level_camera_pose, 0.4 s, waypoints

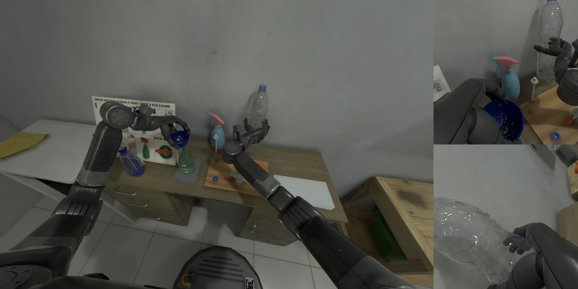R 179 425 544, 12 4 99, 99 -4 -12, 67, tips 16 6 126, 21 91 126, 4 85 126, -13 89 122, -28 106 101. L -136 395 395, 48 86 -17, -37 2 -93, 61, tips 15 -8 124, 24 -82 125, 6 -86 125, -10 -43 56, -22 -42 51. Base. Head 7 44. Camera 610, 0 73 68, 100 1 0
R545606386512504599599496488067t500500500i500500500m500500500r500500500l500500500 L466599349548586483463502407061t500500500i500500500m500500500r500500500l500500500 B500500500 E500500

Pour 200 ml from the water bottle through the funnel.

R545608386512499599599496488053t500522500i500489501m500487498r500498500l500499500 L466599349548586483463502407046t500489499i499504500m500506500
